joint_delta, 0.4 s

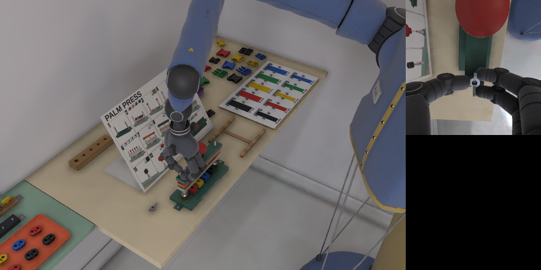R joints 107 18 -115 106 -68 11 29, 701 -2 128, -2 -2 -100, -84 54 0, 7, tips 0 -16 158, 15 13 160, -15 13 160. Torso joints 694. Camera 604 997 1156, 3 -76 -65, -100 -3 0

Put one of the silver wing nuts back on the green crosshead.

R499500500500501498500503t500498500i500502500m500502500
